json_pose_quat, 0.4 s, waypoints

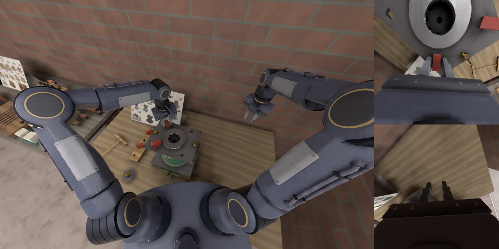R 427 -344 1106, 0 -1 -100, -79 -61 1, 26. L 460 77 1056, 0 0 -100, -38 93 0, 27. Base. Camera 45 -5 1592, 60 -4 -80, -6 -100 0
{"right": {"position": [0.427, -0.344, 1.106], "rotation": [0.004, 0.897, -0.442, -0.001], "gripper": 0.026}, "left": {"position": [0.460, 0.077, 1.056], "rotation": [0.001, -0.193, 0.981, 0.000], "gripper": 0.027}, "base": [0.000, 0.000, 0.000]}

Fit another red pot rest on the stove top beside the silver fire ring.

{"left": {"position": [0.466, 0.085, 1.114], "rotation": [0.002, -0.299, 0.954, 0.000]}}
